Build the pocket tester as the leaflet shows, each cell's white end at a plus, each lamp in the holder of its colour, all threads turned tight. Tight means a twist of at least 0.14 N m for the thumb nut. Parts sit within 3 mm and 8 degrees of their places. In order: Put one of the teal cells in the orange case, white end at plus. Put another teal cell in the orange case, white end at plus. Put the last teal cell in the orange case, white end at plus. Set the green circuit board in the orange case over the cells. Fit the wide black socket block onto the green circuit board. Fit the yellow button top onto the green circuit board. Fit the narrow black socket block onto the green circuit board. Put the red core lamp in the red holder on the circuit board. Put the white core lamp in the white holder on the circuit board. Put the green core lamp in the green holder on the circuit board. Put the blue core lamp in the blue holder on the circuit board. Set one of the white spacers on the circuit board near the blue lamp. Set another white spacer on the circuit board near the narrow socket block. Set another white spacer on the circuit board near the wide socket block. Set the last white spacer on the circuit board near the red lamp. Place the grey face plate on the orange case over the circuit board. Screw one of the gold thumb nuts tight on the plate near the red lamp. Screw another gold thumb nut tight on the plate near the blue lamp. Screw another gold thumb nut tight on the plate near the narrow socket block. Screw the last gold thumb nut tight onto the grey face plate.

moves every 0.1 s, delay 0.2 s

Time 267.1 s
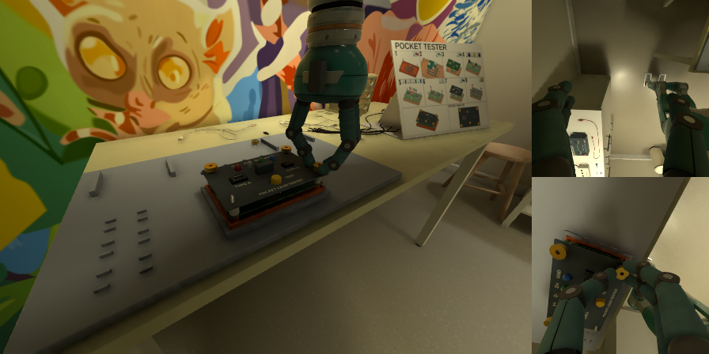C532 R522534315503600497567495426008t500486645i512511646m488512647e593462323 L360456214500600499586500551126t500575645i512426647m488426647e396420153 E469531

R501500500500558500500e504496497
R501500499500558500500
R501499499500559500500
R501500499500559500500
R500500499500554500500t500508497i500494498m500492498
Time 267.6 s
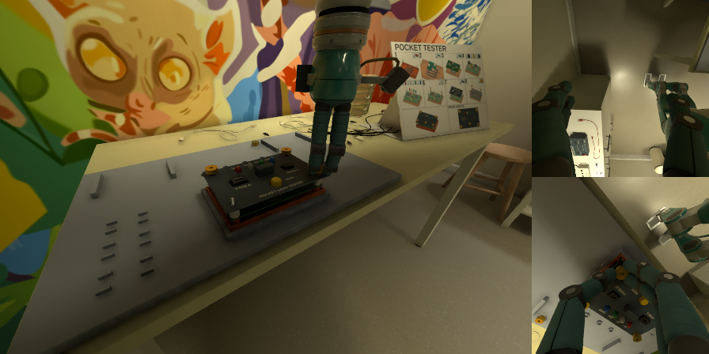C531 R519530319500600496462496407008t500486646i512511646m488512647e592458326 L357453218500600499586500551126t500575645i512426647m488426647e393416156 E469531

R500499499500534500500t500503499i500498499m500497499
R500499500t500499500i500501500m500501500
Rt500498500i500502500m500502500
R500499500500500500500t500497500i500504500m500503500
Rt500496500i500504500m500504500
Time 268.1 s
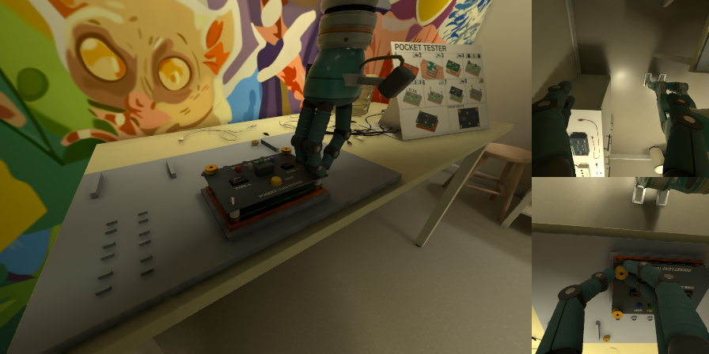C531 R519530319498600497421497439011t500484646i512512647m488513647e593458326 L357453218500600499586500551126t500575645i512426647m488426647e393416157 E469531

Rt500496500i500506500m500505500
hold
Ri500503500
Rt500500499
R500500500500496500500m500500499
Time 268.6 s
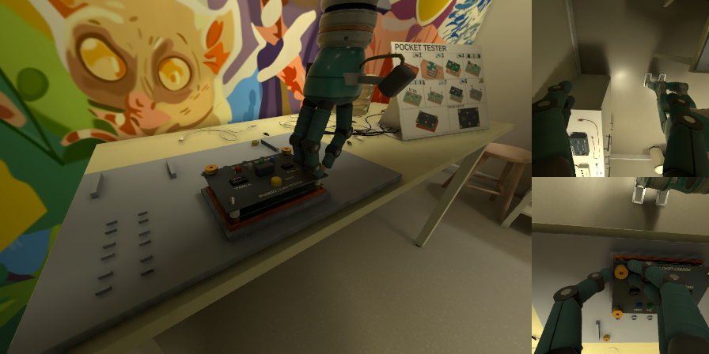C531 R519530319498600497421497439022t500480646i512519647m488519647e593458326 L357453218500600499586500551126t500575645i512426647m488426647e393416157 E469531

R500500501500475500500e498497501
R499499501500453500500
R498499501500444500500
R499499500500442500500
R499500500500441500500e495501503
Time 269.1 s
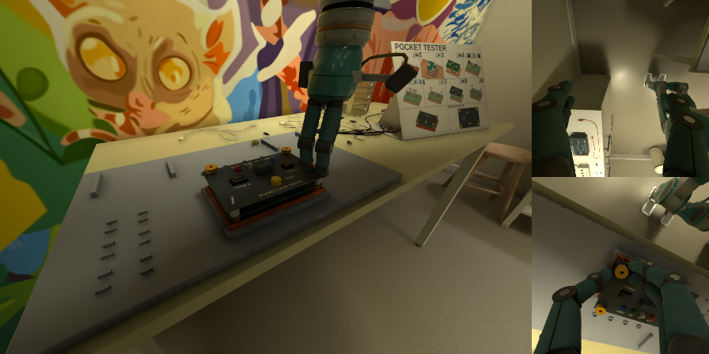C531 R519529319499600496458496409022t500480645i512519647m488519646e593457326 L357453218500600499586500551126t500575645i512426647m488426647e393416157 E469531

R499500500500441500500
R499500500500441500500
R498500499500441500500
R498500499500442500500e495500503
R499500499500442500500
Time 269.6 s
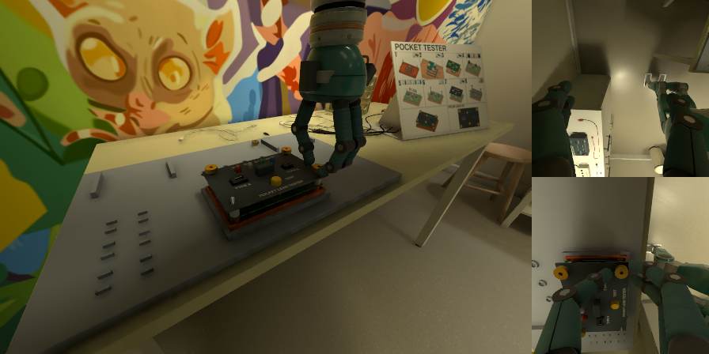C531 R518529319503600497572495431022t500480645i512519647m488519646e589459328 L357453218500600499586500551126t500575645i512426647m488426647e393416157 E469531

R500500499500441500500
R500500498500441500500
R500500498500442500500e499495501
R501500499500442500500
R501499499500441500500
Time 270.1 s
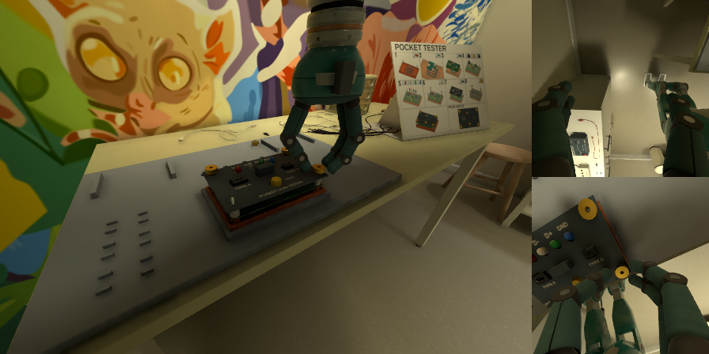C531 R518530318504600500597496524022t500480645i512519647m488519646e588459329 L357453218500600499586500551126t500575645i512426647m488426647e393416157 E469531

R501499500500441500500
R501501500500441500500
R501500499500442500500
R501500499500442500500e504492497
R501500500500441500500
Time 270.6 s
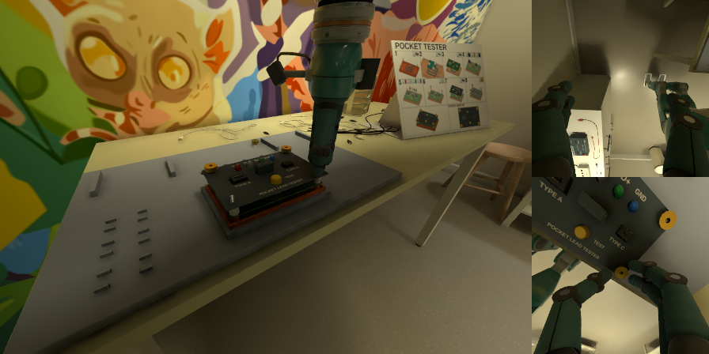C531 R521531316502600503520497598022t500480645i512519647m488519646e592459327 L360454215500600499585500552126t500575645i512426647m488426647e397418154 E469531

R501501501500441500500
R502502501500442500500t500503500i500496500m500497500
R501500501500442500500t500504500i500495500m500496500
R501500501500445499500t500504500i500495500m500496500
R500500501500466500500t500504500i500495500m500496500
